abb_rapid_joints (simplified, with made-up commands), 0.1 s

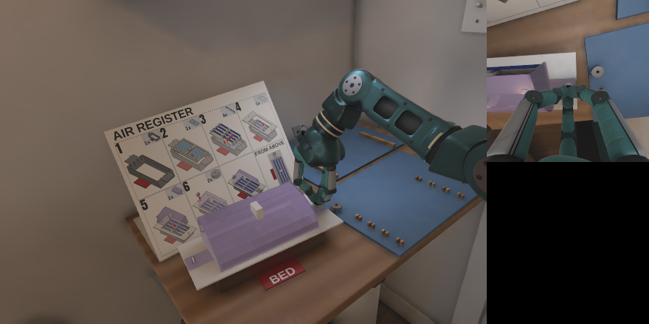R joints -6 -9 114 34 -80 128, 357 96 83, 0 5 -100, -50 -86 -4, 0, tips 0 -7 151, 6 3 151, -5 3 151. Torso joints 803. Base. Camera -157 422 525, 83 -27 -49, -37 -92 -12
MoveAbsJ [-5.7,-8.9,114.1,34.3,-80.1,128.1], v10, fine, tool0;
g_MoveTo 0.0;
Set_thumb [0.0,-7.4,151.4];
Set_index [5.9,3.4,151.0];
Set_middle [-5.4,3.1,151.1];
Set_torso [803.5];
Set_base [0.0,0.0,0.0];

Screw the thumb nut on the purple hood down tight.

MoveAbsJ [-11.7,-12.5,116.2,18.0,-66.4,156.4], v800, fine, tool0;
g_MoveTo 33.4;
Set_thumb [0.0,19.7,132.8];
Set_index [-26.1,-15.1,122.0];
Set_middle [26.6,-15.4,122.1];
Set_base [0.2,0.0,0.0];
